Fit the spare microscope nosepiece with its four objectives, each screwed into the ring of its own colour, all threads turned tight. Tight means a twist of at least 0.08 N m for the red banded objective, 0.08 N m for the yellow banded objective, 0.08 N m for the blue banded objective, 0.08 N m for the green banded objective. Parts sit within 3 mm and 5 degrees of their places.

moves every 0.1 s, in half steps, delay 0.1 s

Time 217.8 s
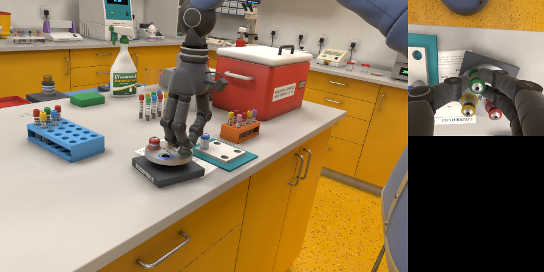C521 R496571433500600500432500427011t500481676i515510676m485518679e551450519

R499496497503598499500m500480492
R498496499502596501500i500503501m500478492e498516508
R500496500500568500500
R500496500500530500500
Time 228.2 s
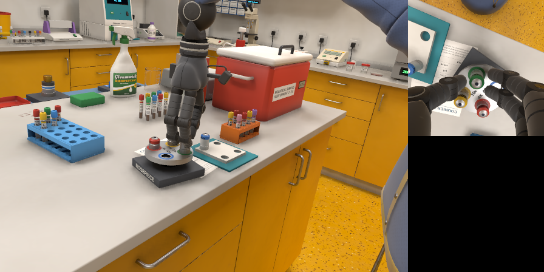C521 R496568433500600500474500403030t500474677i515527678m485525678e552446518

R499508497500434500500
R499510497500450500500e498500499
R501506498500472500500
hold
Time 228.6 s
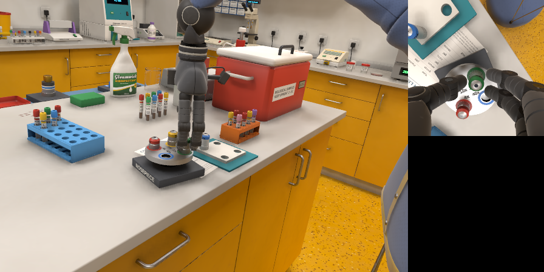C521 R495571433500600500523500403028t500474677i515525678m485525678e552444516

hold
Rt500501500m500499500
R500498500t500505500i500495500m500494500
R500500500
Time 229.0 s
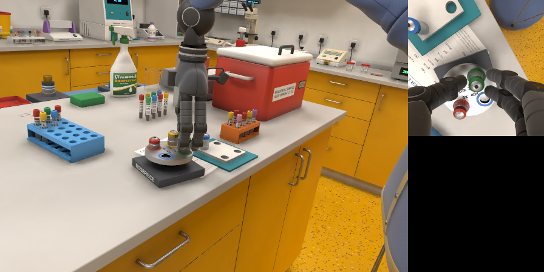C521 R495571433500600500526500404028t500475677i515525678m485525678e552444516

R500502500t500505500m500494500
Rt500505500i500495500m500494500
R502498497500504500500t500505500i500495500m500494500
R502498497500510500500t500499500m500499500
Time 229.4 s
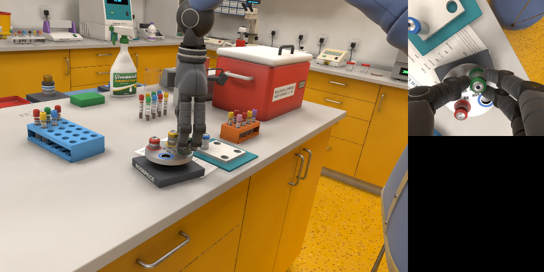C521 R495571433500600500526500403016t500480677i515519678m485518679e552445516

R502498497500522500500t500502499i500499500m500498499
R502498497500538500500t500508497i500496498m500494497
R504498497500564500500t500514495i500493497m500490496e500514509
R504498497500586500500
